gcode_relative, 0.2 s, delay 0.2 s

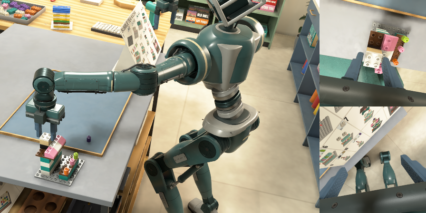R 411 -67 249, 0 0 -100, 0 -100 0, 110. L 170 774 141, 0 1 -100, -87 -49 -1, 39. Base. Camera -686 1328 979, 49 -66 -57, -74 -66 13

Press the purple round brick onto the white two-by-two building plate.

T2 G91 G1 X1.2 Y-26.6 Z13.4 A0.0 B0.0 C0.0 S31.6
